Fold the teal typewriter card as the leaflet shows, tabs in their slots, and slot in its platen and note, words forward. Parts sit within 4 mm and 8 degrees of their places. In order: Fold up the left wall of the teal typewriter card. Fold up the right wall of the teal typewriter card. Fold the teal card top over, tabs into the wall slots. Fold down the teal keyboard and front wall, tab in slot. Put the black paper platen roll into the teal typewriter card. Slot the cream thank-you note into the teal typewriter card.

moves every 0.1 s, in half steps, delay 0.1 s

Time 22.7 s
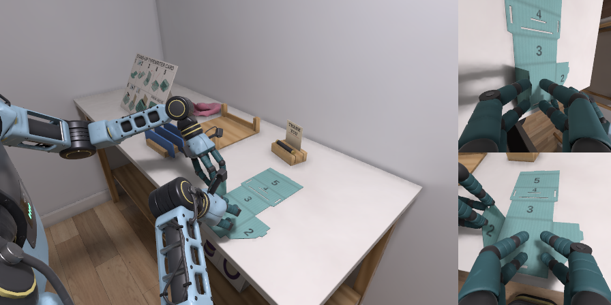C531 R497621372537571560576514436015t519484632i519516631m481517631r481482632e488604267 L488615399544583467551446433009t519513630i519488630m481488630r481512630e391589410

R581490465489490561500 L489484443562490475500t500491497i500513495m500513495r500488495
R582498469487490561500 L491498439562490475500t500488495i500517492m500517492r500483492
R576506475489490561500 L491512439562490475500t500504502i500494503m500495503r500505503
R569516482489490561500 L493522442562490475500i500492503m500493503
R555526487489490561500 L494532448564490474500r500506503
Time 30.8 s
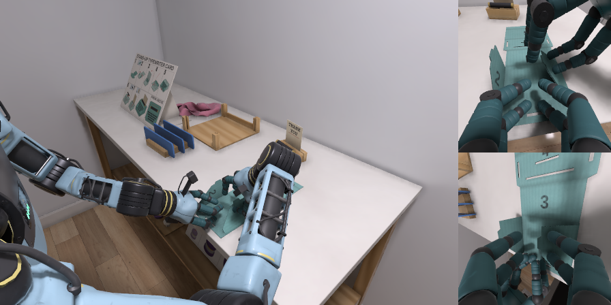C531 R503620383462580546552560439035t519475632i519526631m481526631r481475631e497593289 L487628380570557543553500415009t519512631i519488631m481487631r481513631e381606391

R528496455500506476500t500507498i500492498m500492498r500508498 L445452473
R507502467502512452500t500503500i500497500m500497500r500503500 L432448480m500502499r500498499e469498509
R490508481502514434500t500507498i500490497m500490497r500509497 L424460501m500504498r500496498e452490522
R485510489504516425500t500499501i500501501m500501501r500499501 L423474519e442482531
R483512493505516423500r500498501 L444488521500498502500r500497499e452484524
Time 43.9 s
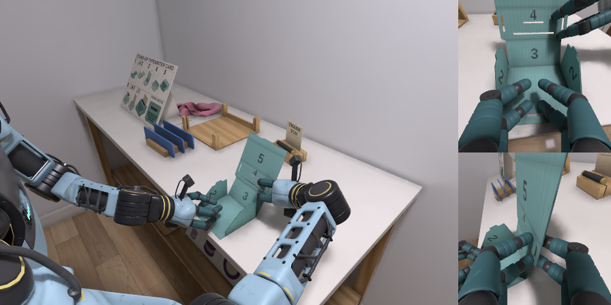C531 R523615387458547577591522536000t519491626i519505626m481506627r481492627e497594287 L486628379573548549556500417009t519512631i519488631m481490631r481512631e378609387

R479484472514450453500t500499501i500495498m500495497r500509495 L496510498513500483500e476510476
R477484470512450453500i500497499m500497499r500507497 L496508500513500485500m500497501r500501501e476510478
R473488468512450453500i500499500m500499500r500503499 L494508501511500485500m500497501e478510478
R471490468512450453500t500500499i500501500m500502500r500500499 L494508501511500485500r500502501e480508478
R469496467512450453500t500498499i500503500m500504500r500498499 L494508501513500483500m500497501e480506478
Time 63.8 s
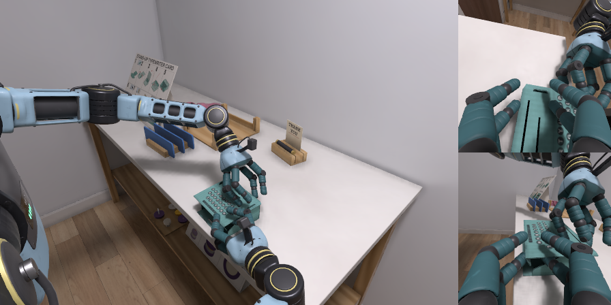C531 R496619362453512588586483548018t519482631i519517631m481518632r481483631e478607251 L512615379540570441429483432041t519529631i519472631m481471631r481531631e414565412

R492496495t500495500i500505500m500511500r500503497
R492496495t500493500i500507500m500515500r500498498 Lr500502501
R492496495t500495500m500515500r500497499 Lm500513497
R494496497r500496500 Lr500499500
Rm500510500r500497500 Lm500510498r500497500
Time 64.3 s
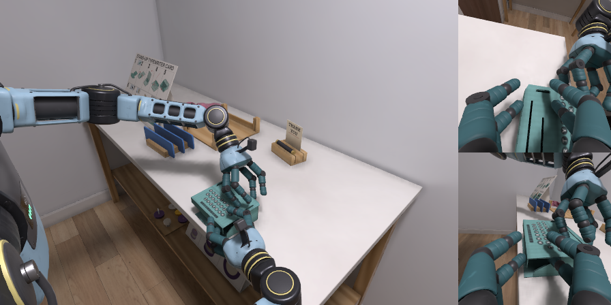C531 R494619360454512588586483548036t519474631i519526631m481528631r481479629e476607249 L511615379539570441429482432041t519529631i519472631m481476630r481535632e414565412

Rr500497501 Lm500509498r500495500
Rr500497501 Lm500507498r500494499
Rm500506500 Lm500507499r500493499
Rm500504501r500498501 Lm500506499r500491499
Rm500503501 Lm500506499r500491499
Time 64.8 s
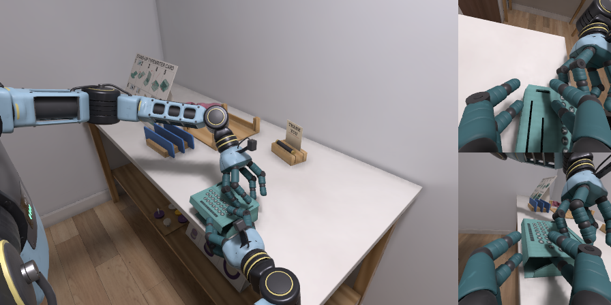C531 R494618360454512588586483548037t519473631i519527631m481532631r481473630e476607249 L511615379539570441429482432041t519529631i519472631m481475631r481534632e414565412

Rm500501501 Lm500505499r500490499
Rm500500501 Lm500505499r500489499
Lm500504499r500488499
Rm500499500r500501500 Lr500487498
Rm500498500 Lm500504499r500487498
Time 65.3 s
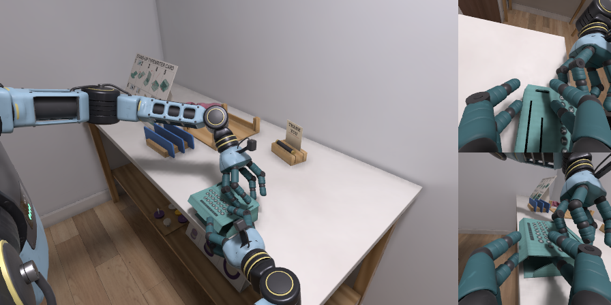C531 R494618360454512588586483548037t519473631i519527631m481531632r481472631e476607249 L511615379539570441429482432041t519529631i519472631m481473631r481533632e414565412

R505498490 Lm500504499r500486498
R516498477m500497500
R525500466m500497500 Lm500504499r500485497
R531500459t500504500i500496500m500496500r500503500 Lm500504500r500484497
R521498468491498515500t500512500i500488500m500487500r500500501 Lm500504500
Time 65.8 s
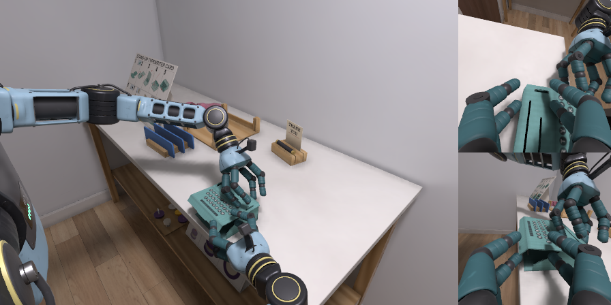C531 R498618356454512588586483548036t519474631i519526631m481528632r481473631e477606247 L511615378539570441429482432041t519529631i519472631m481472631r481532631e414565412

R508494479479494536500t500509500i500491500m500490500r500501500 Lr500484497
R497492488468490553500t500506498i500491498m500490497r500510498 Lr500484497
R493492493465488559500t500503500i500497500m500496500r500503500
R495494494472492547500t500502499i500497499m500497499r500507499 Lr500484496
Rt500510497i500486495m500485495r500512496 Lr500483496
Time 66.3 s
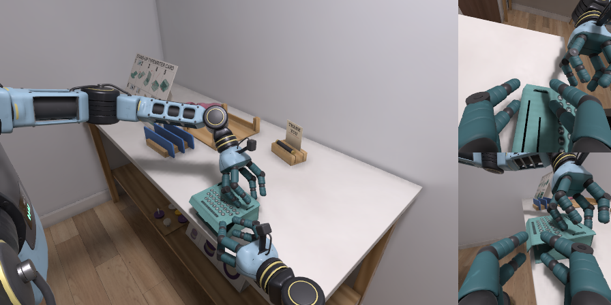C531 R498617353445512583583519552015t519484631i519516631m481516631r481479631e482604246 L511615378539570441429482432041t519529631i519472631m481470631r481531631e414565412

R498498498493498511500t500501500i500499500m500499500r500504500 Lm500506499
Rm500501501r500502501 Lr500483496
Rt500498501i500502501m500502501r500498501
Rt500498501i500503501m500503501r500501501 Lr500483496
R496498500501500494500t500498501i500503501m500503501r500501501 Lm500507499r500482496
R494496501506498479500m500503501
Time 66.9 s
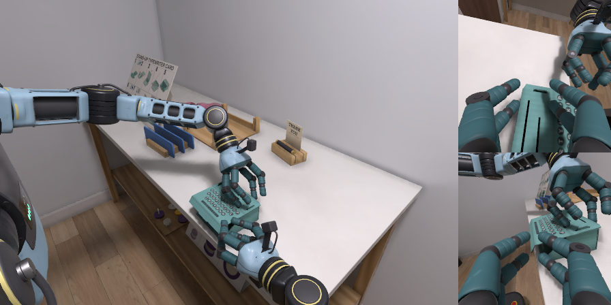C531 R498617352444512582582525552010t519487630i519513630m481513630r481484630e482603247 L511615378539570441429482432041t519529631i519472631m481470631r481530631e414565412

R492494499511498465500 Lm500508498
R490492499514498457500
R490492499514498453500
R488490499514498451500 Lm500509499r500482496
R488490499514496451500
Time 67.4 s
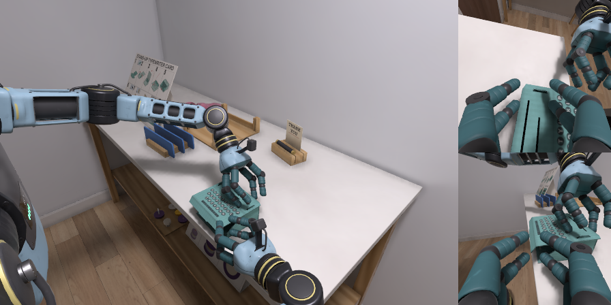C531 R497616352447518583584503554015t519485631i519515631m481515631r481485631e482603245 L511615378539570441429482432041t519529631i519472631m481470631r481530631e414565412

R488490499516496450500e498492480 Lr500481495
R490492499516496450500 Lm500510498
R490492499516498450500
R486492503512498457500 Lm500511498
R481494514503500468500
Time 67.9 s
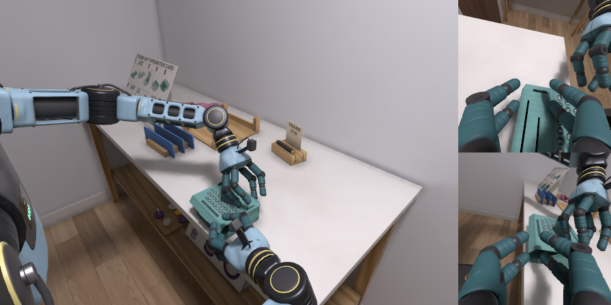C531 R495615352453527584578468554015t519485631i519515631m481515631r481485631e481601240 L511615378539570441429482432041t519529631i519472631m481469631r481529631e414565412

R476496524494502478500 Lm500512498
R473500532487504487500
R475504532485504489500 Lr500481495
R484508523487504487500 Lm500513498
R491514513492500481500
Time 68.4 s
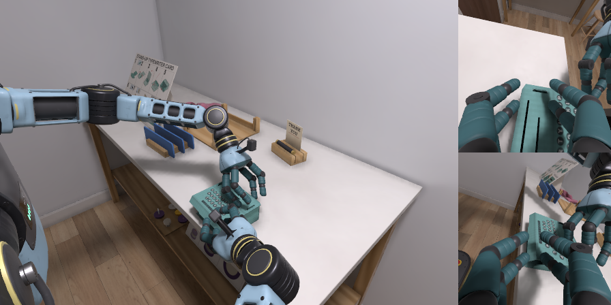C531 R491614357459537583572457554015t519485631i519515631m481515631r481485631e483601241 L511615378539570441429482432041t519529631i519472631m481469631r481529631e414565412

R495518506498494472500
R494520505501488464500 Lr500480495
R492522505502484458500 Lm500514498
R494522505504482455500
R494522503504482455500
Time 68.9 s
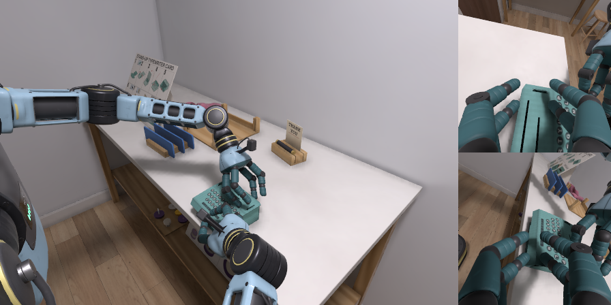C531 R490619359465547581557443559015t519485631i519515631m481516631r481485631e485600242 L511615378539570441429482432041t519529631i519472631m481470631r481529631e414565412

R494522503504480453500 Lm500515498
R494522505504478453500
R496522504504476453500m500499500 Lm500515497
R499522506502476456500 Lm500516497
R498520504502476458500 Lr500479494
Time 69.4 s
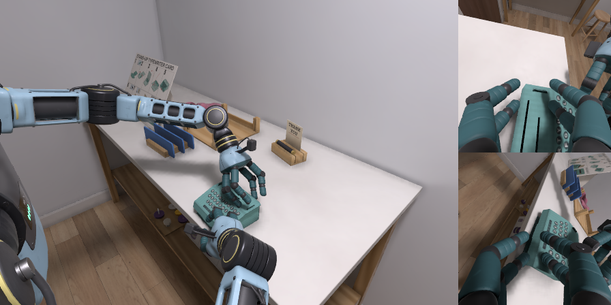C531 R489623359470555578527427563015t519485631i519515631m481516631r481485631e487599243 L511615379539570441429482432041t519529631i519472631m481470632r481530631e414565412

R498518504503478464500
R500514504501482470500m500498500 Lm500516496
R500510502500486478500
R500506502501490484500 Lm500517496
hold
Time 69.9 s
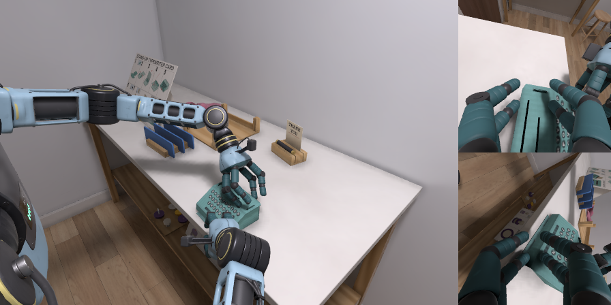C531 R489627360473561574501423564015t519485631i519515631m481516631r481484631e489598244 L511615379539570441429482432041t519529631i519472631m481470631r481530631e414565412

Rr500501499 Lr500478494
R500500500500500498500 Lm500517496
hold
Lm500518496
hold
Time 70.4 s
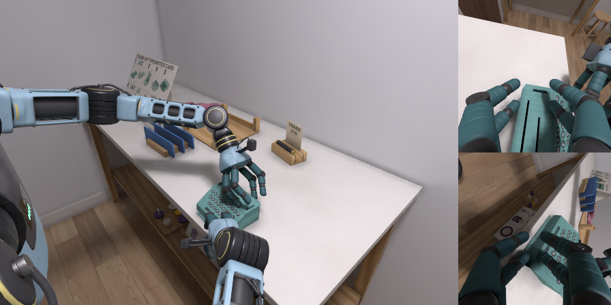C531 R489627360474562574497423563015t519485631i519515631m481516631r481484631e489598244 L511615379539570441429482432041t519529631i519472631m481470631r481530631e414565412

R500500502
R502500502498500502500m500499499 Lm500518495
R504502502500500500500 Lm500519495
R506502501500498498500 Lr500477493
Rr500502500
R504500504500500500500
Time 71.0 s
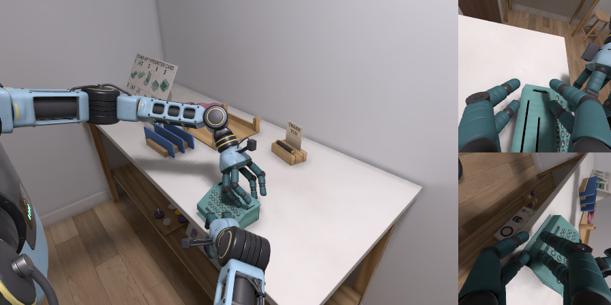C531 R490627360473562574497423563015t519485631i519515631m481515631r481484631e489598245 L511615379539570441429482432041t519529631i519472631m481470631r481530631e414565412

hold
Lm500520495
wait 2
R502500504m500500501r500503499 Lm500521494
R504500504 Lr500477493
R506500505 Lm500522494
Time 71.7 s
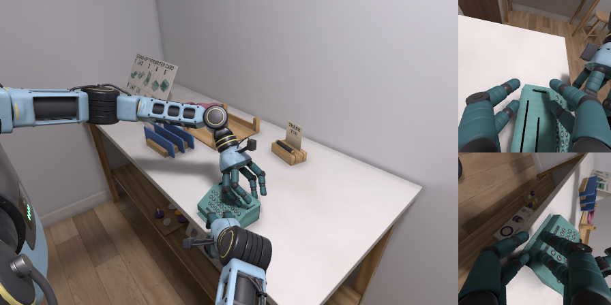C531 R490627360473562574497423563015t519485631i519515631m481515631r481484631e489598245 L511615379540570441429483432041t519529631i519472631m481469631r481529631e414565412

hold
Lm500523494
Lm500524494
Lm500525494
Rr500504499 Lr500479494
Lm500526493
hold
Lm500527493
R502498502
Lm500528493r500480494
R500496502
Lm500529492
R500496502r500505499 Lm500529492
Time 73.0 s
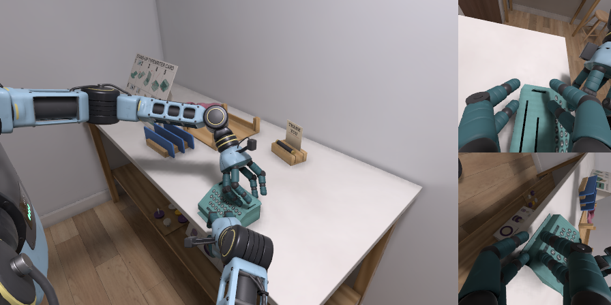C531 R491627361473562574497423563015t519485631i519515631m481515631r481484631e490598245 L512615379540570441429483432041t519529631i519472631m481469631r481528631e414565412

Rr500505498 Lm500529492
Lm500530491
hold
Rr500506498
R500498500500502502500 Lm500530491
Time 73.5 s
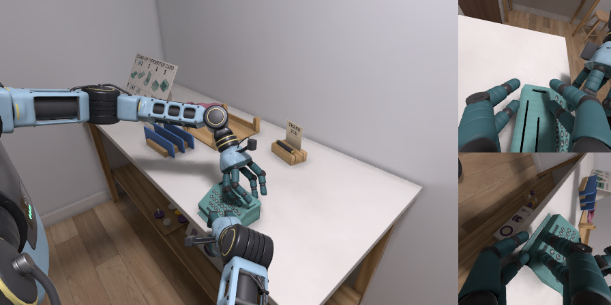C531 R491627361473562574498423564015t519485631i519515631m481515631r481484631e490598245 L512615379540570441429483432041t519529631i519472631m481470631r481529631e414565412

R502498500497510510500
R504496502492518523500 Lm500531491
R506496503485530537500m500500499
R506494505484538546500
R506498505485532537500 Lm500531490
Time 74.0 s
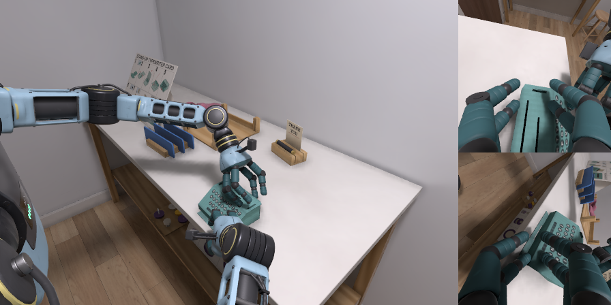C531 R491626361472561574519428567015t519485631i519515631m481517631r481488630e489599246 L512615379540570441429483432041t519529631i519472631m481469631r481529631e414565412

Rm500498499r500501500 Lm500532490r500479495
Rr500497501
R508506499498502500500m500497500r500496501 Lm500533489
R502506498503492488500r500496501
R497504494508482477500m500496501
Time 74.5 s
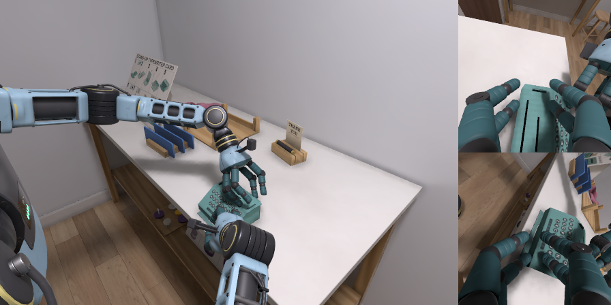C531 R491625362473561574530432567015t519485631i519515631m481517630r481486630e488600247 L511615379540570441429483432041t519529631i519472631m481469632r481529631e414565412

R493498491508482477500 Lr500480494
R491490489505486484500 Lm500533488
hold
R494490497m500499500 Lr500476493
Rm500501500 Lm500528489r500474493
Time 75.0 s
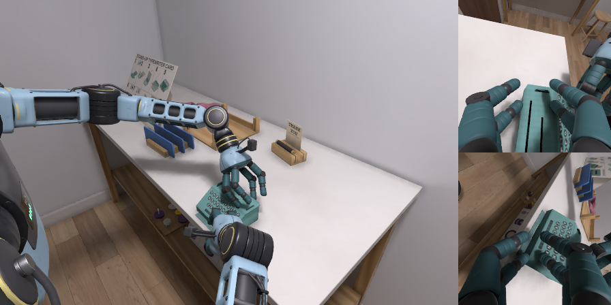C531 R491624360473562574515427566015t519485631i519515631m481514631r481484631e489598245 L511615379539570441429482432041t519529631i519472631m481475631r481534632e414565412

Rm500502500 Lm500526490r500472493
Lr500471492
Rr500502500 Lm500525491
R499482494 L496492502m500524491r500470491
R503452484 L493478513r500469491
R504422480 L490456521m500523492r500468490e491474515
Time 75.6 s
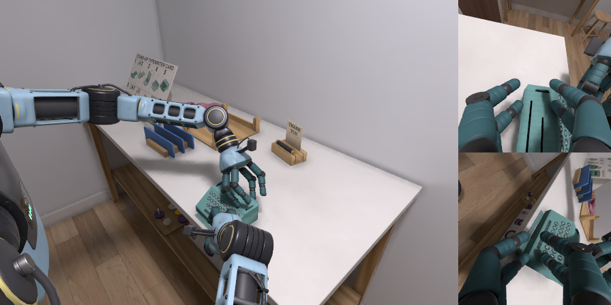C531 R491622359473562574515427567015t519485631i519515631m481515631r481485631e490597244 L511614379539570441429482432041t519529631i519472631m481475630r481534632e413564413

R503398486 L488436525m500522492
R521400482496504496500t500495500i500505500m500505500r500494500 L490428523511500487500t500512500i500487500m500510497r500478494
R554414471487512491500 L498434522531500467500t500524500i500476500m500494501r500492499
R589434456479520488500 L508442519549500446500t500532500i500465500m500477505r500508505
R610446446475528490500 L514446517558498433500t500525500i500475501m500470504r500523505e445464535
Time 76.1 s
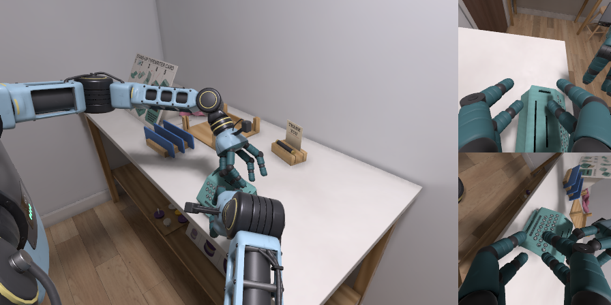C531 R496605355478565572515429569022t519481631i519519631m481519631r481481631e495592243 L510603384546572448428496431071t519545632i519457632m481474631r481526630e409559417

R620454443471534494500e536454495 L518444519558498425500i500482499m500469500r500532501e442468531
R626460445472542500500 L522440520553498419500t500507499m500476496r500528496
R628468447471548509500 L530436525549496417500r500520495
R630474447473554518500 L544432526545494416500r500511497
R632482448474560528500 L561430527532484425500m500496499
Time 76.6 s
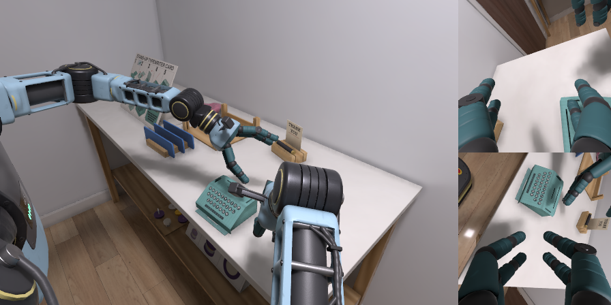C531 R521597344495578562534443575024t519480631i519520631m481520631r481479631e503583242 L516591390582552476445558439112t519566631i519434631m481437632r481563632e399553423

R634488448477566538500 L577438529509464445500
R632498450480570546500 L581452531481446468500r500501500
R629506455485572554500 L573472530455434488500
R621514459489572559500 L558490523438432503500
R611520464491572563500 L546500516427434512500
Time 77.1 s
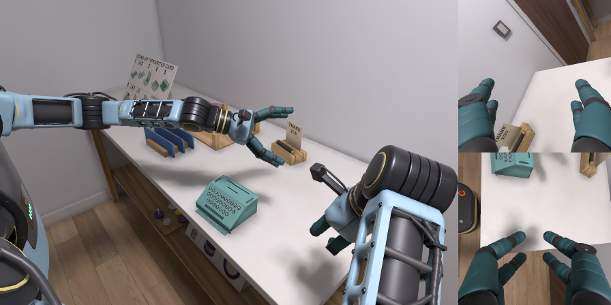C531 R549596334496586551578471555025t519480631i519520631m481520631r481479631e508578247 L532580395596527501482567428112t519566631i519434631m481434631r481566631e404571416

R586520472495560553500 L537506511423438519500
R551514484497538534500 L533508507422442525500e576502433
L529510506422444529500e579480437
L526508504423446535500
R498500500 L518508500437456534500
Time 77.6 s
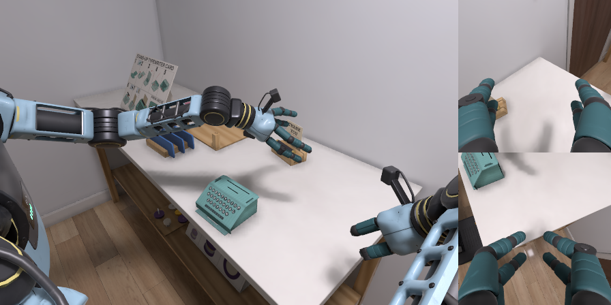C531 R562598330487585552596498528025t519480631i519520631m481520631r481479631e512576256 L541581398585549520514516402112t519566631i519434631m481434631r481566631e421576399

L510508497460472524500
hold
hold
hold
hold
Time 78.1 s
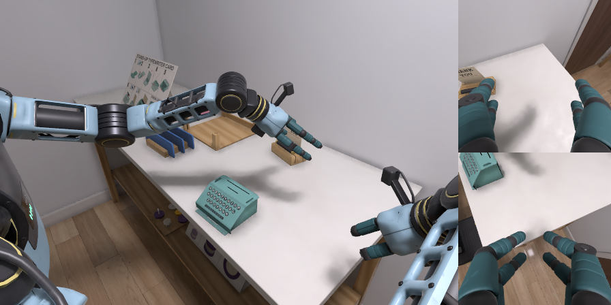C531 R562599330487585551596497528025t519480631i519520631m481520631r481479631e512576256 L542583398577561520525500403112t519566631i519434631m481434631r481566631e427572395

hold
hold
L496498500
L494498503
hold
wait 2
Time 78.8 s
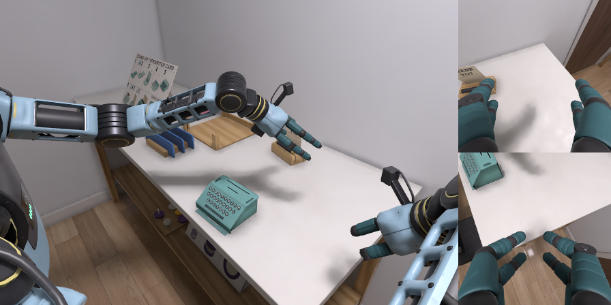C531 R562599330487585551596497528025t519480631i519520631m481520631r481479631e512576256 L542583398576561520525501403112t519566631i519434631m481434631r481566631e427572395

hold
B502500501
B509500506
B520501512
B531502518
B539502522
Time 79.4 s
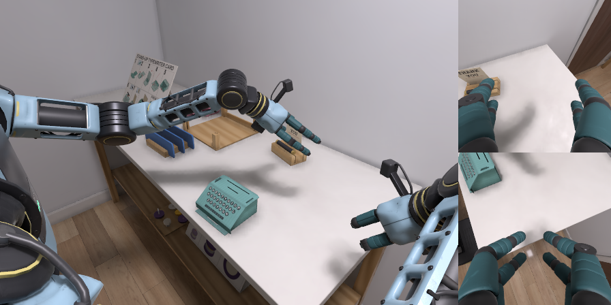C531 R566598339486585551595497531025t519480631i519520631m481520631r481479631e519575265 L544582407576561523528501404112t519566631i519434631m481434631r481566631e430572401

L500502504498500500500 B545502527
B550503529
B552503531
B552503530
B549503529
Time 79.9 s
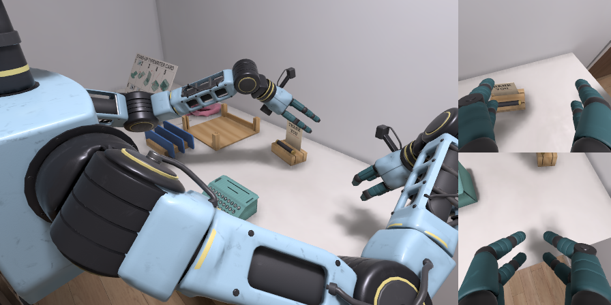C531 R579599371481585549592497540025t519480631i519520631m481520631r481479631e536576289 L550583436573561529537500407112t519566631i519434631m481434631r481566631e436572417

B544503526
B536502522
B527501516
B517500510
hold
